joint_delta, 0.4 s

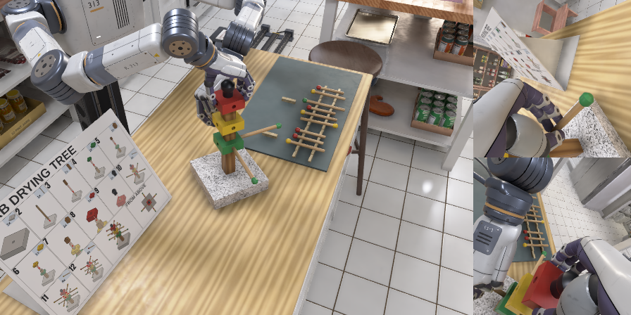R joints 90 17 -58 57 93 -85 -32, 662 -45 289, 1 1 -100, 30 95 1, 53, tips 15 11 124, 21 80 126, 4 78 125, -13 80 122, -28 75 109. L joints 82 26 -77 85 101 -60 -62, 591 -21 157, 36 -12 -92, 32 95 0, 3, tips 16 -38 124, 24 -56 125, 5 -56 124, -10 -43 56, -22 -42 51. Torso joints 694. Base. Camera 1229 -622 882, -48 52 -70, 73 68 1

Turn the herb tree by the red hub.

R498500499500499501499485t501536492i500479496m499490498r501495499l499500500 L500497503490510487483507t500505500i500495500m500496500r500500500l501501501 B500500500
